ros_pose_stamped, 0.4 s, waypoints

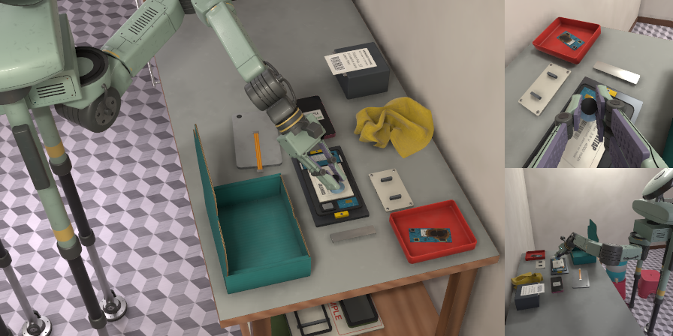R 714 -278 75, 46 -56 -69, -85 -49 -17, 17. Base. Camera 329 -1313 1303, 13 67 -73, 97 -24 -5
pose: {position: {x: 0.7136, y: -0.2779, z: 0.0750}, orientation: {x: 0.779, y: -0.489, z: 0.373, w: 0.124}}
gripper: {position: 0.0168}
base: {forward: 0.0000, left: 0.0000, turn_left: 0.000}

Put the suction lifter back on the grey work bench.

pose: {position: {x: 0.7194, y: -0.4197, z: 0.0609}, orientation: {x: 0.821, y: -0.470, z: 0.297, w: 0.133}}
gripper: {position: 0.0000}
